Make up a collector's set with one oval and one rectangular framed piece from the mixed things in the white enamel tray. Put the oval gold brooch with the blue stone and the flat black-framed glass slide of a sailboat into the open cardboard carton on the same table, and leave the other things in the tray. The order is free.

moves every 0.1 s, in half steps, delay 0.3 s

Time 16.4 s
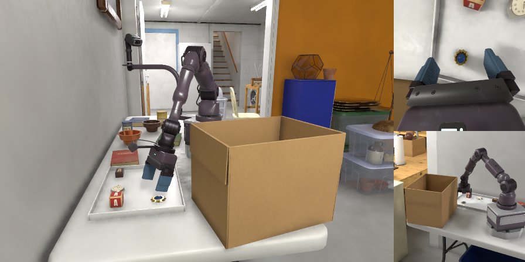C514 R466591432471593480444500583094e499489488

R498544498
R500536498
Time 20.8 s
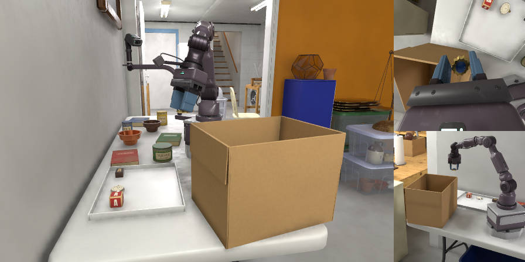C514 R489529424473594478437501578040e510465508

R584562493502494500500
R576570491500496498500
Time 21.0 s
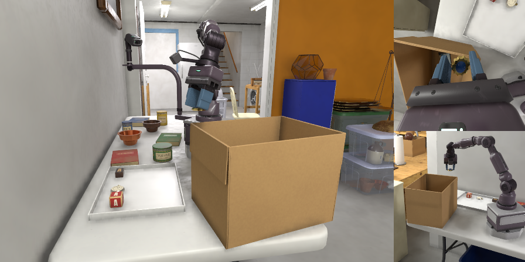C514 R502527423473593477435500576040e513465508

R570576491500496498500e537530469
R568578492500494500500
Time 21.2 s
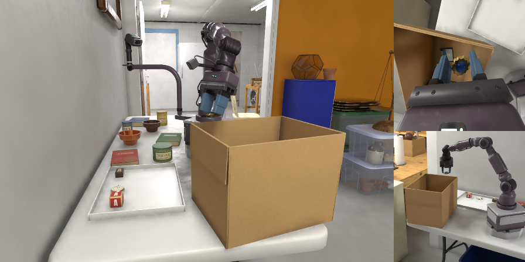C514 R513532422473593477433499575040e517467505

R566580492502494500500
R562582491502496498500
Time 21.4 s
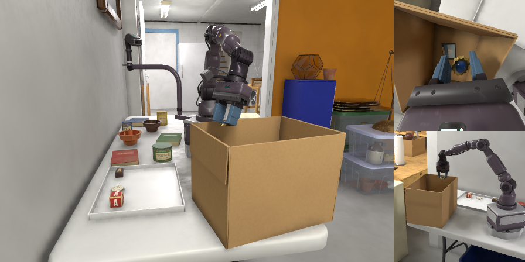C514 R521540421473594477432499574040e521470502

R562582491501494496500
R562582493501494496500
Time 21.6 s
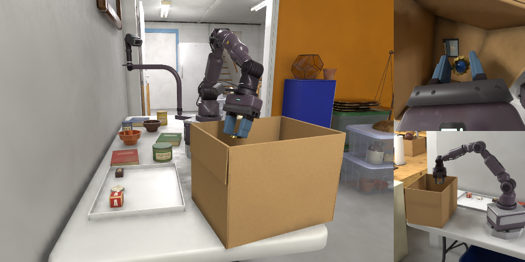C514 R527546420474594477431499572040e525473498

R562584493503494496500
R560586493503494496500
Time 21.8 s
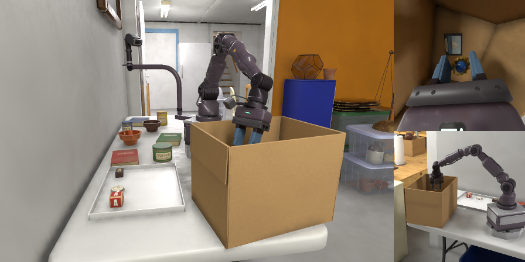C514 R536558419474594477430498571040e529478494

R556586494501494496500
R551588496500494498500
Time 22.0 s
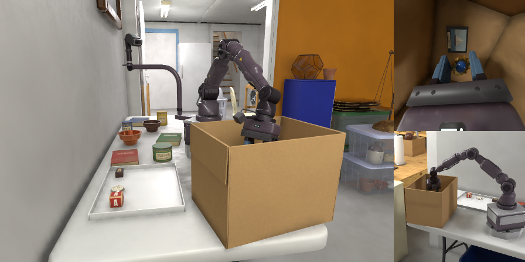C514 R543567418476594477428499569040e532484491

R541582496500496498500
R529572496500496498500e509562481
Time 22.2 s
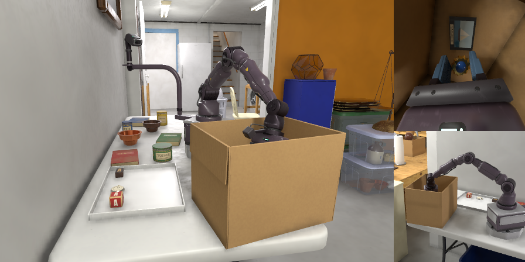C514 R549577417478595478426499568040e536491487

R517556497e502548486
R508542499500500498500e505534493
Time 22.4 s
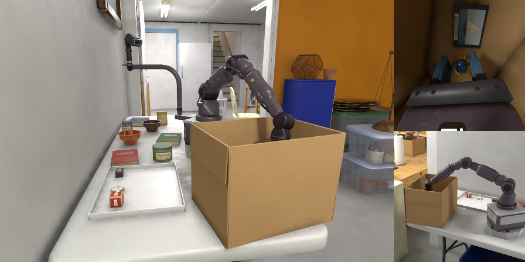C514 R554584416479595477425499566040e539499484

R504530499500500498500
R502524500
